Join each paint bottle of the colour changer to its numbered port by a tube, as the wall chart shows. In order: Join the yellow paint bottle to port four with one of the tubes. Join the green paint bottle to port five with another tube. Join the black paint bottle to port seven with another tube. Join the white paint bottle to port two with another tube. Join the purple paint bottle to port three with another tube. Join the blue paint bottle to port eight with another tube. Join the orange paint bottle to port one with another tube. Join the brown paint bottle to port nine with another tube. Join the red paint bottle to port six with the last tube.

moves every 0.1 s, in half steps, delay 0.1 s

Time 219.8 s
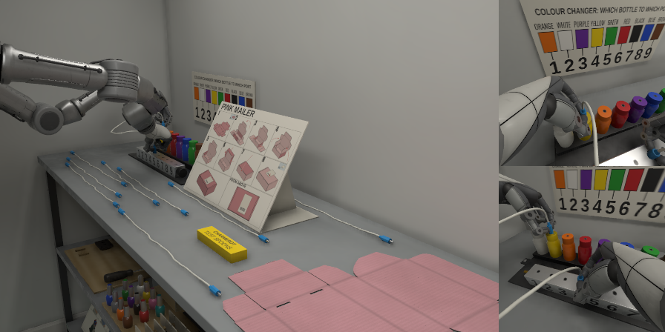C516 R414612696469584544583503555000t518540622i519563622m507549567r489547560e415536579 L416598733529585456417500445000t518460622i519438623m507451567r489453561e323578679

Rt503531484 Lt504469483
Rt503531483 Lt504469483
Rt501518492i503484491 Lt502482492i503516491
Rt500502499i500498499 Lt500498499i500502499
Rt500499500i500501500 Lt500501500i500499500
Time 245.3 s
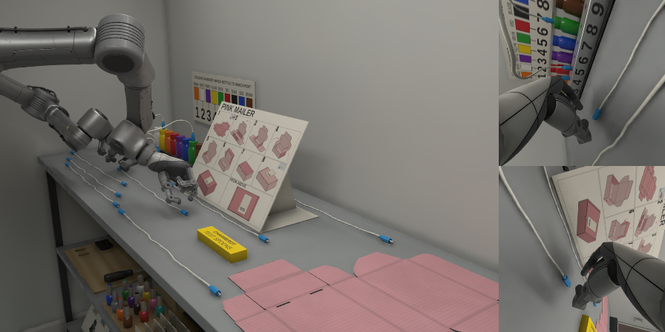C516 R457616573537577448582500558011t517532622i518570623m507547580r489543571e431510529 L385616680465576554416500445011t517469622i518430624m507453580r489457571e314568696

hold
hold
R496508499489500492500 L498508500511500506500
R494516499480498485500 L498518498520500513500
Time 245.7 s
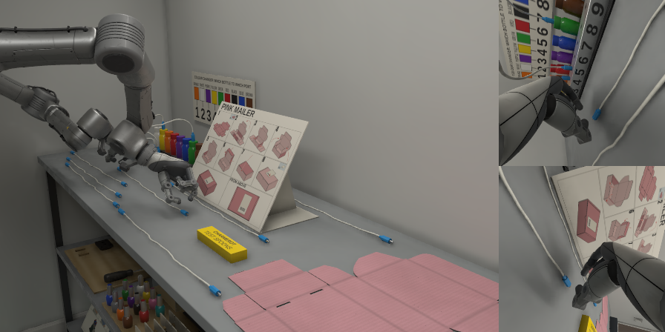C516 R457616573537576447582500558011t517532622i518570623m507547580r489543571e431511530 L385616680465576555416500445011t517469622i518430624m507453580r489457571e315568695

R494522501474496480500 L501524496524500517500e553476479
R496522501474496480500 L500524498526500518500e579430487
R494524501474496480500 L498524502526500516500e581426481
R494526499478498483500 L498524502522500515500e565452471
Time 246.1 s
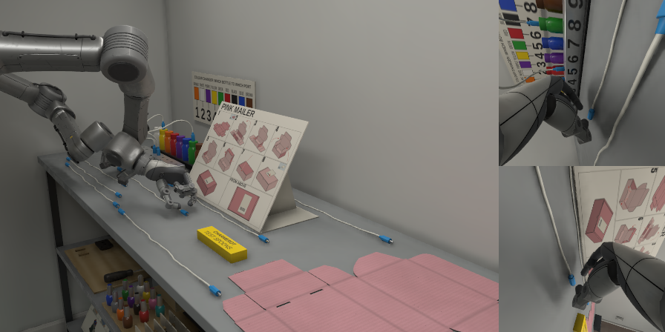C516 R457621572548560436580500560011t517532622i518570623m507547580r489543571e430520543 L385621681457559568416501446011t517469622i518430624m507453580r489457571e329558691

R494526499486498488500 L496524499513500510500e538484473
R496520499 L498520500
R496512499 L496512499
hold
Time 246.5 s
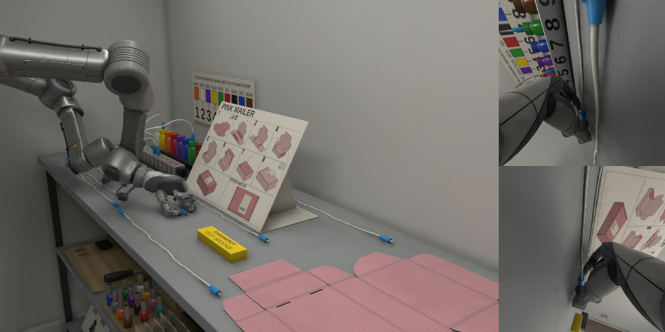C516 R456625572553551432579499561011t517532622i518570623m507547580r489543571e429525548 L385625681453551573416501446011t516469622i518430624m507453580r489457571e334556687

Rt500502500i500497500
Rt500505499i501494498m500500497r500501498
Rt501511497i502489496r500500497 Lt500498500i500502500
Rt502521493i504479490m500500496r500500497 Lt501495500i501505500
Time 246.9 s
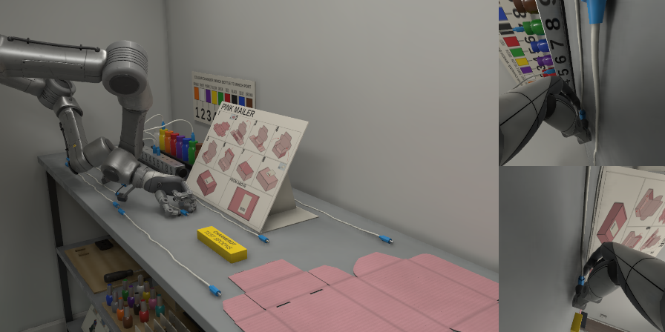C516 R456625572553550432579499561010t517532622i518569623m507547578r489544570e429525548 L385625681454551572416501446011t517468622i518430624m507453580r489457571e334556687

R498506502500500502500t503530487i505474485m500500497r500500497
R500506502t503528488m500500497r500500497 Lt501495500
Rt503528487i504478487m500500497r500500497 Lt501494500i501506500
Rt503528487i504478487m500500497r500501497
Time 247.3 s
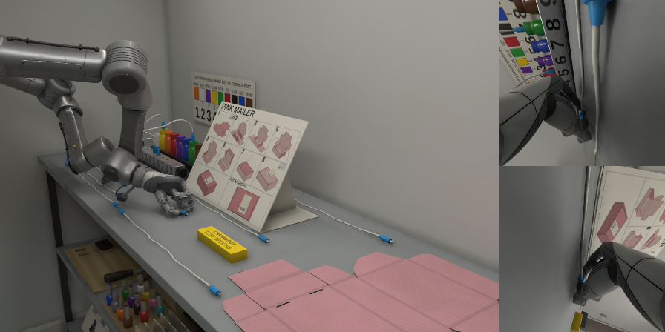C516 R456625572552551431580500561000t518538621i520561620m507547574r489543566e429525548 L385625681454551573416501446009t517467623i518430625m507453580r489457571e334556687

Rt503528487m500500497r500501497 Lt501494499i501507499
Rt503528486m500500497r500501497 Lt501492497i502508496
Rt503528486m500500497 Lt502480492i504520490m500500497r500499497
Rt503529486m500501498r500501498 Lt503472487i506528483r500500497
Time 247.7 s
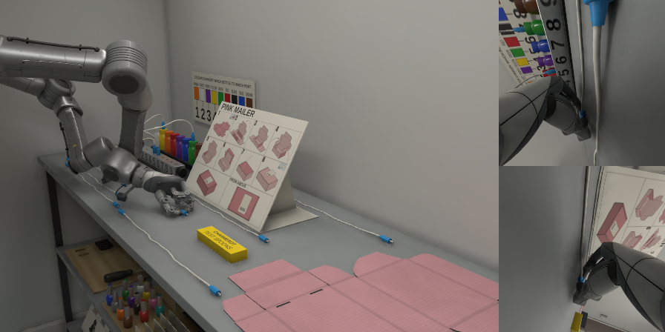C516 R456625572553551432580500561000t518538621i520561621m507547570r489545562e429525548 L385625681454551573416501446002t518462622i518435623m507453580r489457571e334556687

R500506500t503529486m500501498 L498508500t503472487i506526484m500500496r500500497
R500494500t503529486m500501499r500502499 L498496500t503474488i505525485m500500497r500500497
R500480500t503528486 L498482500t503475488i505524486m500500497r500500497e509476505
R500460500t503526487i504479487 L498462500t503477489i505522487m500500497r500500497e521450507
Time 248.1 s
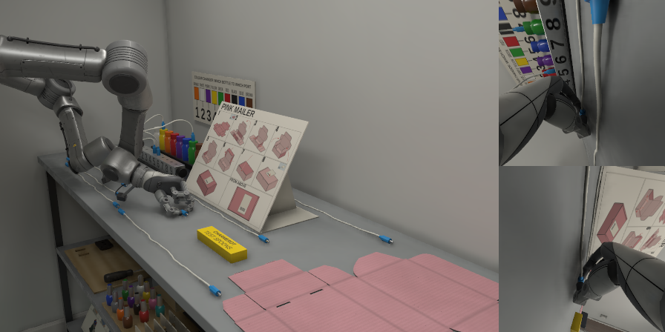C516 R456624572552551432579500561000t518539621i520562621m507548568r489546560e429523547 L385624681453551572416500446000t518460622i519437623m507453575r489456567e334554688

R496450499t502521490i503483490m500501498r499501499 L494450497t502481492i504518490m500500497r500499497e525432510
R494464497t501515494i502488494r499501498 L492464497t502481492i504518490m500500497r500499497e518454504
Rt501510496i501493497m500501498 Lt501483492i503516491m500500497r500499497
Rt500509496m500501500 Lt501486494i503514493m500500497
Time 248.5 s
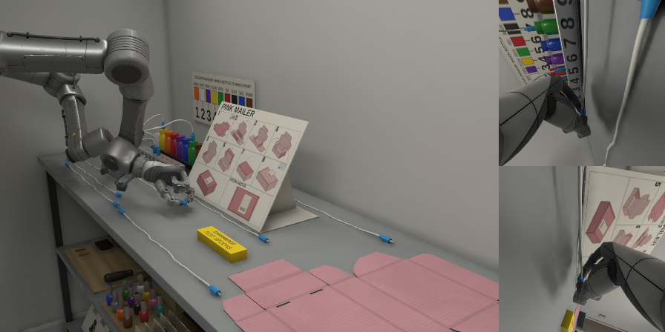C516 R456617572553551432579500561001t518539621i520562621m507549566r488548559e430518546 L385617681454551572416500446000t518460622i519437623m507453571r489455563e338545689

R500500502t501509496m500500501r500500501 L500500502t501491496i502508496m500499497r500499498
Rt501512496i501491496 Lt500495498i501505498
Lt500495498m500498499r500498499
Lt500494498
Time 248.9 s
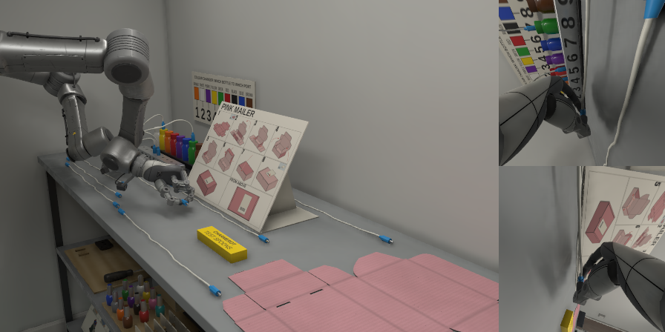C516 R456617572552551432579500561001t518539621i520562622m507549567r488547560e430518546 L385617681453551572416500446000t518461622i519437623m507452568r489454560e338545689

R496496499 L496498499t500493498i501507497
Lt500492498i501508497
Rt501511496m500499501r500499500
hold
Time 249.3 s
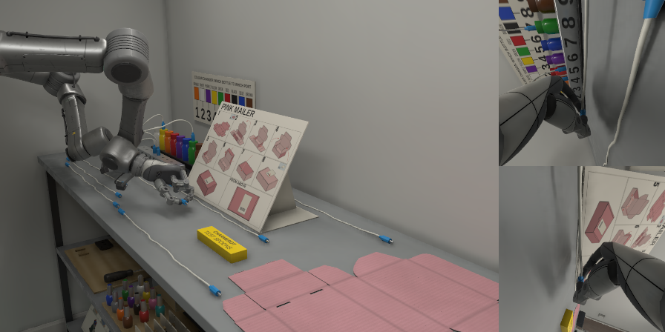C516 R456617572552551432579500561001t518539622i519562622m507549567r488547560e430518546 L385617681453551572416500446001t518461622i519437623m507451568r489453560e338545689

Rt501511496
Rt501510496 Lt500493497i501506497
R480494487504504499500t501510497i501491497 L480494487496500497500t500494498e506480503
R444484468514508500500t501510497 L444484464489502494500t500494498i501505498e509450511
R425468459522512501500e504482474 L426466451481504493500t500493498i501506498e505428521
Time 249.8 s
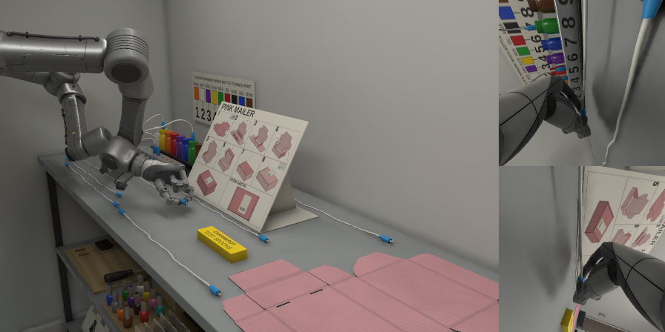C516 R453616570551552432581498559000t518539622i519562622m507548568r488547560e430517544 L382617679454553571416500446001t518461622i519437623m507451568r489453560e338540691

R424452463526516500500t501512495i502489495e502464484 L428450452475504490500t501492497i502508497e498418528
R440438480530520500500t501514495i502488494e499448492 L447440462473504490500t501490496i502510495e496408526
R458430496530522500500t501515494i502488493e497436494 L469434475471504492500t501489496i502511495e488396527
R473424508530522500500t502517493i503485492e496436483 L486426484469504492500t501489496e473406533
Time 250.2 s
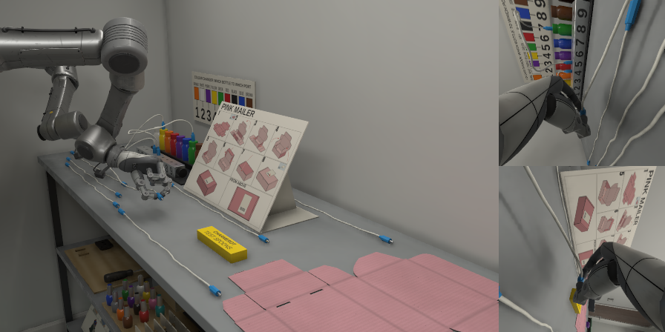C516 R440608564545565438586488550000t518539622i519562622m507548568r488547560e431510541 L370608670461566564413498450000t518460622i519437624m507451568r489453560e338527695

R482420516530520500500t502518493i503484492 L497422490469504490500t501487495i502512494e453422544
R487416522532520500500t502519493 L503420494471506490500t501487495
R490418527532522500500t502518493 L508422497471506490500t501488495
R497424534532522500500t502516493i499486492 L516428500471506488500t501488495
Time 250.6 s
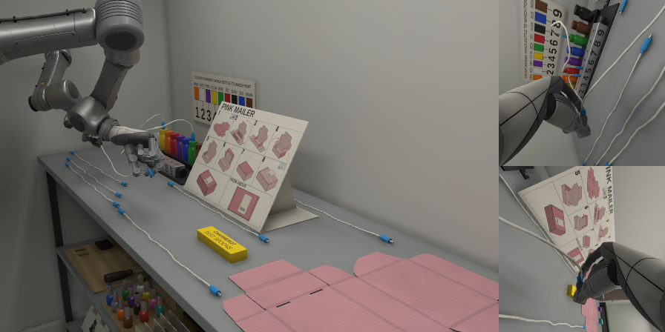C516 R435590569535580451593478531000t518540622i523562623m507548568r488547560e429495532 L370591667470583548411493455000t518460622i519437623m507451568r489453560e326507705

R504434545530520500500t502513494i498487493 L526434504471506488500t501488495
R510440558530518500500t501510496i498490495 L533442507471506490500
R515448567532518500500t501506498i500495498 L539450508469506490500e444468524
R522454576533520499500t501506498 L545456510469504488500t501488495
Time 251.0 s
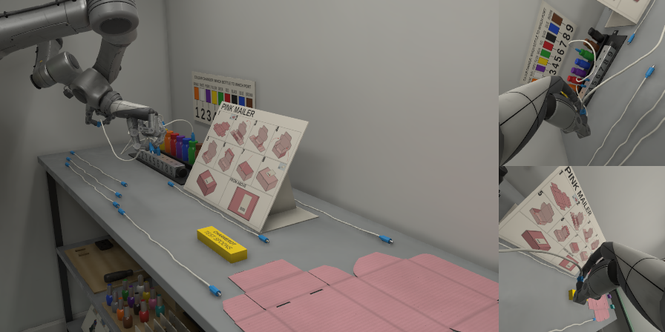C516 R437577580529590466596474511000t518539622i519562623m507548568r488547560e428489530 L377579667478593530408491461000t518460622i519437623m507451568r489453560e314499712

R525462584532520500500t501508497i501494497 L551460511472504486500t501487495
R528468591532518500500t501509497i501492496 L557468512471506488500
R530474591530518500500t501510496i501491495 L559476512473506488500
R531480593529516498500t502512496i502489495 L561480513473506488500
